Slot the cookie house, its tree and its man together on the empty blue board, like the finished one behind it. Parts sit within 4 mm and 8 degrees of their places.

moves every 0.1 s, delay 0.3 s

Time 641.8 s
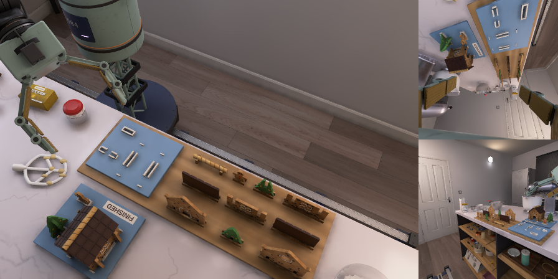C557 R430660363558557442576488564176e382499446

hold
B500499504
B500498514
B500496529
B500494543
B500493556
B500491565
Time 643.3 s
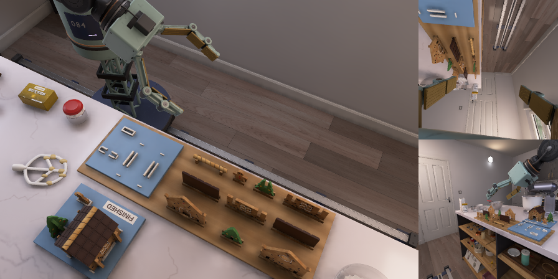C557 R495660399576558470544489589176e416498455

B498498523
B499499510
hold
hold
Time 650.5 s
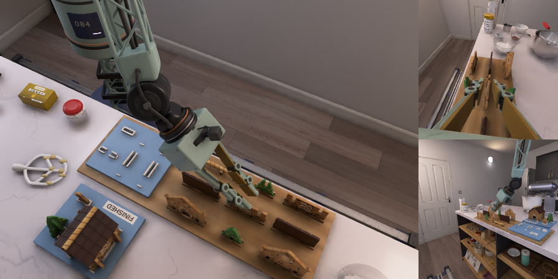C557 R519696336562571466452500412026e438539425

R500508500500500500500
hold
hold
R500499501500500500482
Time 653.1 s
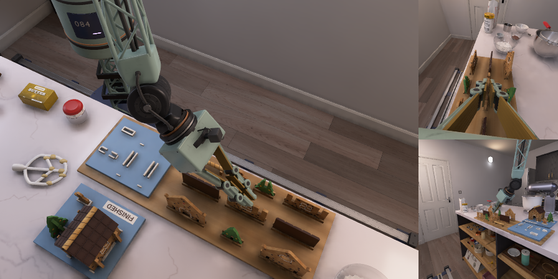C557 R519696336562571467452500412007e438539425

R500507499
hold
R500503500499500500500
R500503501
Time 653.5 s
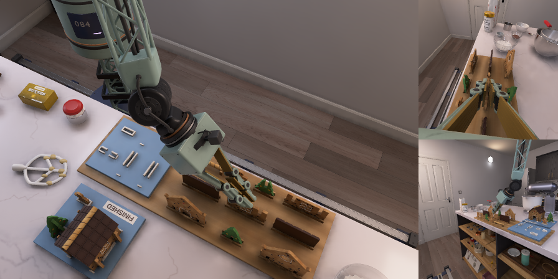C557 R519698336562571467452501412007e439541424

R500503501500500500500
hold
hold
R500500500500500500500
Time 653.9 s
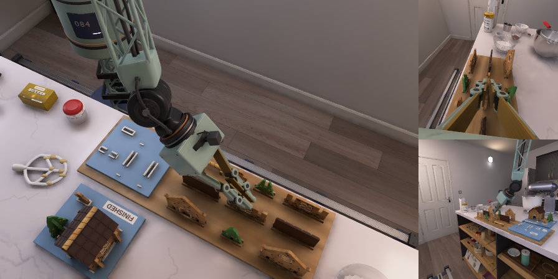C557 R519699336562570466452500412007e439541424

hold
hold
hold
R500500500500500500519
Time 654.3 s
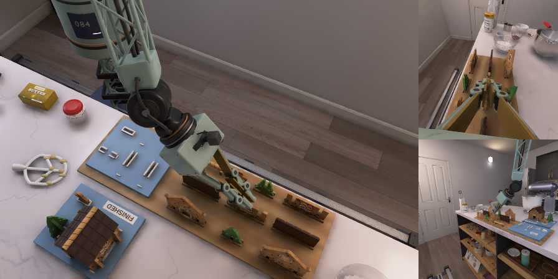C557 R519699336563570466452500412007e439541424

hold
hold
hold
hold
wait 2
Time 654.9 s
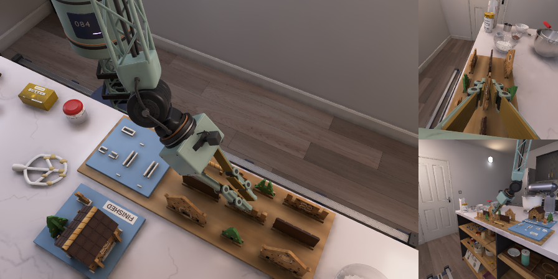C557 R519699336563570466452500412022e439541424

hold
hold
hold
hold
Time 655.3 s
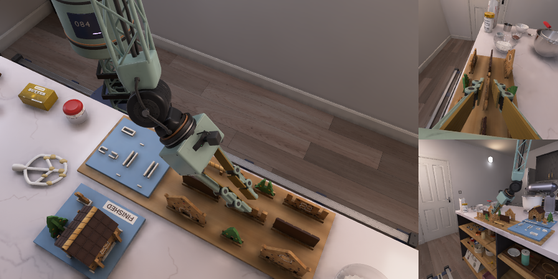C557 R519699336563570466452500412026e439541424

hold
hold
hold
hold
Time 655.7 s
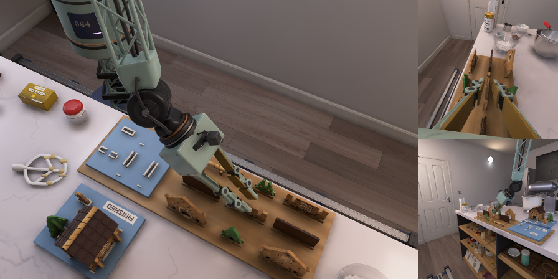C557 R519699336563570466452500412026e439541424

hold
hold
hold
hold
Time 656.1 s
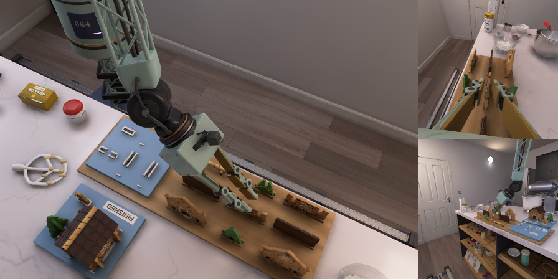C557 R519699336563570466452500412026e439541424

hold
hold
hold
hold
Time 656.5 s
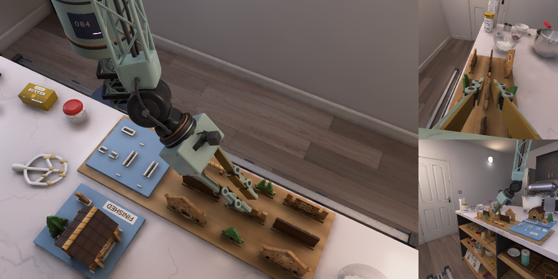C557 R519699336563570466452500412026e439541424

hold
R500509500501500500500
R500517499502499500500
R501520499502499500500
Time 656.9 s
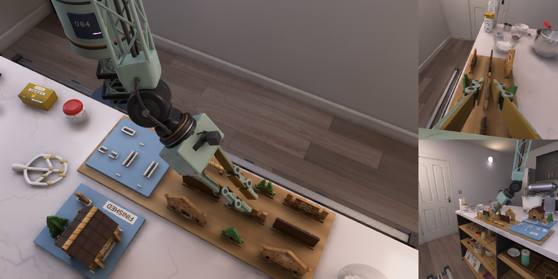C557 R519699336563570466452500412026e439541424

R500515500
R500508501501500500500
hold
hold
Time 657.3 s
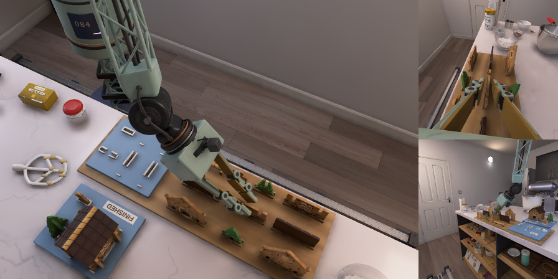C557 R519705336563571468453502412026e439545421

R500499500500500500482
hold
hold
hold
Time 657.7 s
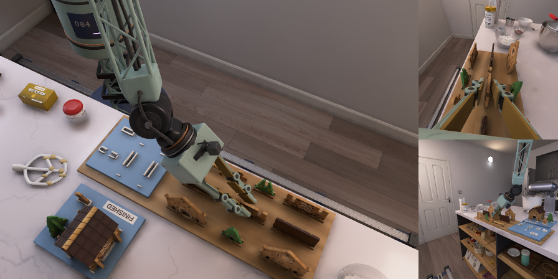C557 R519707336563571469453503412026e439547420

hold
hold
hold
hold
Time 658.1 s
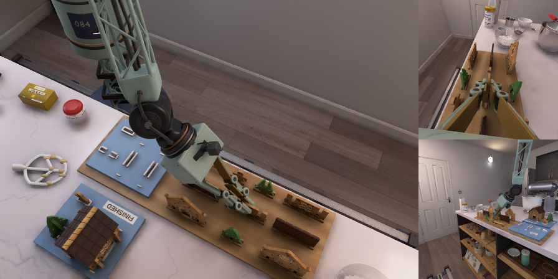C557 R519706336563571469453503412007e439547420

R501494501500500500500
R501486501
R500480501
R500479501
R500483500
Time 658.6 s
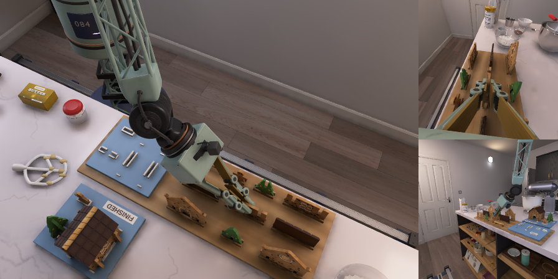C557 R519706336563571468453502412007e439546421

R500488500
R500494500
R500498500
hold
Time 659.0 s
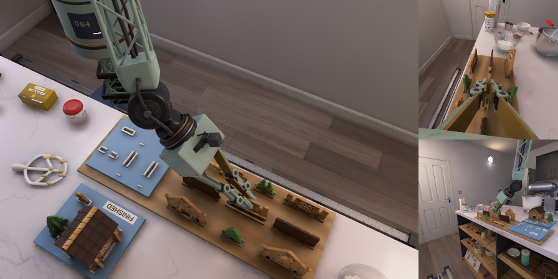C557 R519698336563571468453502412006e438541424

hold
R500490501
R498479501500502500500
R492466504500506500500
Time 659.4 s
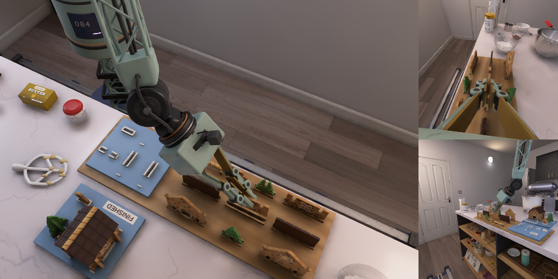C557 R519696336563571468453502412006e438540424

R486460507501510501500
R481464510501514501500
R478472512501516501500
R478484512501516501500
